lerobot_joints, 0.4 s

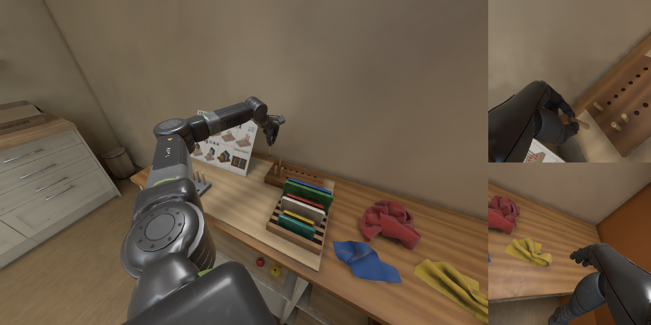R joints 111 49 -92 108 -106 79 -119, 503 -189 312, 0 0 -100, 100 0 0, 96, tips 15 -12 123, 21 106 124, 4 106 125, -13 107 122, -28 104 102. L joints 95 82 -90 79 77 -56 20, 497 603 224, 5 2 -100, -94 -33 -5, 0, tips 15 -36 124, 16 -57 125, 6 -45 63, -10 -43 56, -22 -42 51. Torso joints 326. Base. Head 60 36. Camera 45 78 612, 40 70 -59, 86 -51 -2
{"right_j1.pos": 110.7, "right_j2.pos": 48.8, "right_j3.pos": -92.4, "right_j4.pos": 108.4, "right_j5.pos": -105.9, "right_j6.pos": 79.1, "right_j7.pos": -118.6, "right_grip.pos": 100, "right_thumb_x.pos": 14.9, "right_thumb_y.pos": -12.0, "right_thumb_z.pos": 123.1, "right_index_x.pos": 21.1, "right_index_y.pos": 105.6, "right_index_z.pos": 124.2, "right_middle_x.pos": 3.9, "right_middle_y.pos": 106.3, "right_middle_z.pos": 125.3, "right_ring_x.pos": -12.5, "right_ring_y.pos": 106.7, "right_ring_z.pos": 121.6, "right_little_x.pos": -28.1, "right_little_y.pos": 104.4, "right_little_z.pos": 102.2, "left_j1.pos": 95.2, "left_j2.pos": 81.5, "left_j3.pos": -89.6, "left_j4.pos": 78.7, "left_j5.pos": 77.3, "left_j6.pos": -56.3, "left_j7.pos": 19.5, "left_grip.pos": 0, "left_thumb_x.pos": 14.9, "left_thumb_y.pos": -35.6, "left_thumb_z.pos": 124.1, "left_index_x.pos": 16.0, "left_index_y.pos": -56.9, "left_index_z.pos": 125.0, "left_middle_x.pos": 6.3, "left_middle_y.pos": -45.0, "left_middle_z.pos": 62.5, "left_ring_x.pos": -10.1, "left_ring_y.pos": -43.2, "left_ring_z.pos": 55.5, "left_little_x.pos": -22.0, "left_little_y.pos": -41.9, "left_little_z.pos": 50.6, "t1.pos": 325.6, "forward.pos": 0.0, "left.pos": 0.0, "turn_left.pos": 0.0, "pan.pos": 59.6, "tilt.pos": 35.8}

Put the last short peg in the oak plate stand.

{"right_j1.pos": 110.9, "right_j2.pos": 48.7, "right_j3.pos": -92.4, "right_j4.pos": 108.4, "right_j5.pos": -105.8, "right_j6.pos": 79.3, "right_j7.pos": -118.6, "right_grip.pos": 100, "right_thumb_x.pos": 14.9, "right_thumb_y.pos": -12.0, "right_thumb_z.pos": 123.1, "right_index_x.pos": 21.1, "right_index_y.pos": 105.6, "right_index_z.pos": 124.2, "right_middle_x.pos": 3.9, "right_middle_y.pos": 106.3, "right_middle_z.pos": 125.3, "right_ring_x.pos": -12.6, "right_ring_y.pos": 106.7, "right_ring_z.pos": 121.6, "right_little_x.pos": -28.2, "right_little_y.pos": 104.3, "right_little_z.pos": 102.2, "left_j1.pos": 93.5, "left_j2.pos": 66.7, "left_j3.pos": -96.9, "left_j4.pos": 66.7, "left_j5.pos": 72.2, "left_j6.pos": -50.2, "left_j7.pos": 32.4, "left_grip.pos": 0, "left_thumb_x.pos": 16.0, "left_thumb_y.pos": -49.2, "left_thumb_z.pos": 119.2, "left_index_x.pos": 18.1, "left_index_y.pos": -44.3, "left_index_z.pos": 120.1, "left_middle_x.pos": 6.2, "left_middle_y.pos": -45.0, "left_middle_z.pos": 62.5, "left_ring_x.pos": -10.2, "left_ring_y.pos": -43.5, "left_ring_z.pos": 55.4, "left_little_x.pos": -21.6, "left_little_y.pos": -41.9, "left_little_z.pos": 50.5, "t1.pos": 324.6, "forward.pos": -0.1, "left.pos": 0.2, "turn_left.pos": 0.0, "pan.pos": 59.6, "tilt.pos": 35.8}
